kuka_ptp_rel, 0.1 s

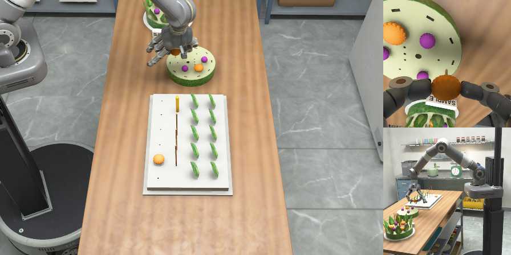R joints -7 45 -32 95 30 70 121, 634 -72 126, 5 33 -94, -99 16 1, 32, tips 0 -30 157, 30 102 174, 0 25 159, -30 94 176. Torso joints 868. Base. Camera 183 -1234 1293, 25 55 -80, 92 -40 1

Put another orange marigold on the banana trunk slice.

PTP_REL {A1 0.19, A2 1.76, A3 1.09, A4 -1.53, A5 0.40, A6 0.01, A7 -0.78}
GRIP(17.4)
